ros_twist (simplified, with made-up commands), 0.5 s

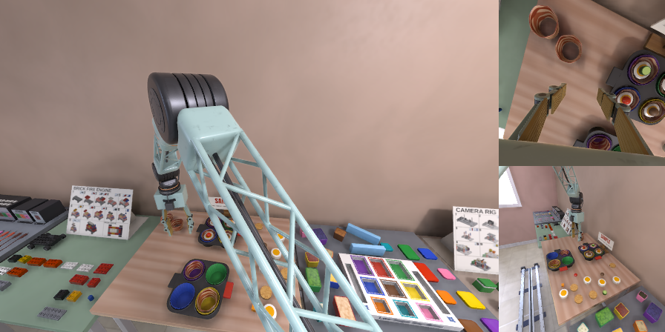R 648 642 936, -2 -2 -100, 27 -96 1, 83. Base. Camera 71 221 1597, 89 11 -44, 12 -99 0

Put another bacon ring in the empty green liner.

twist: {linear: {x: 0.141, y: 0.120, z: -0.015}, angular: {x: -0.01, y: 0.00, z: 0.29}}
gripper: {position: 0.083}
cmd_vel: {linear: {x: 0.000, y: 0.000}, angular: {z: 0.000}}
